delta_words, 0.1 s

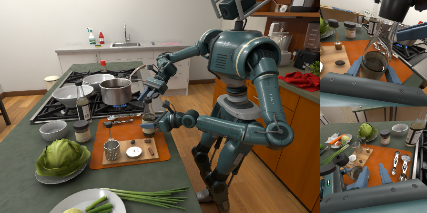R -82 373 832, -60 55 -58, -69 1 73, 30. L -62 449 763, -86 31 40, 42 0 91, 57. Base. Camera 513, 0 44 90, 100 1 0

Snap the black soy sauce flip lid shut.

R right 36 up 15 near 7 ccw 10 L down 1 tipaway 0 close 12 B500500500
